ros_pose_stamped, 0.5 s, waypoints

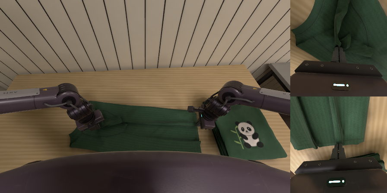R 346 -289 47, 0 1 -100, 99 -12 0, 2. L 328 253 51, 0 0 -100, 50 -86 0, 2. Base. Head 0 58. Camera 124 0 685, 53 0 -85, 0 -100 0
right_pose: {position: {x: 0.3457, y: -0.2892, z: 0.0467}, orientation: {x: -0.747, y: -0.665, z: -0.002, w: 0.003}}
right_gripper: {position: 0.0018}
left_pose: {position: {x: 0.3275, y: 0.2527, z: 0.0507}, orientation: {x: -0.966, y: -0.260, z: 0.001, w: 0.001}}
left_gripper: {position: 0.0019}
base: {forward: 0.0000, left: 0.0000, turn_left: 0.000}
head: {pan: -0.003, tilt: 1.012}

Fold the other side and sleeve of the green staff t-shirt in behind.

right_pose: {position: {x: 0.3380, y: -0.2892, z: 0.0467}, orientation: {x: -0.747, y: -0.665, z: -0.002, w: -0.003}}
right_gripper: {position: 0.0014}
left_pose: {position: {x: 0.3239, y: 0.2534, z: 0.0479}, orientation: {x: -0.967, y: -0.253, z: -0.001, w: 0.001}}
left_gripper: {position: 0.0036}
head: {pan: -0.005, tilt: 1.011}
